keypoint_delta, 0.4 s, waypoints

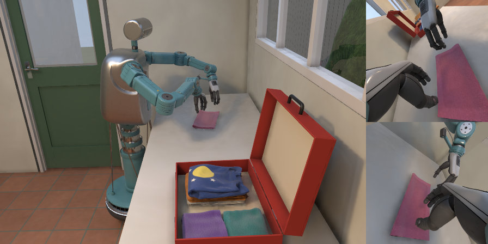R 77 642 1751, 0 100 0, 54 0 84, 43, tips 15 18 124, 21 76 125, 4 76 126. L 177 644 1903, 0 100 0, -28 0 96, 43, tips 15 -18 124, 21 -76 126, 4 -76 125. Base. Camera 749, -2 38 92, 100 5 0

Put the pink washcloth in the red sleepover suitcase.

R497547584517501487480501513t500500500i500500500m500499500 L476542431539500504482500492t500500500i500501500m500501500 B500500500
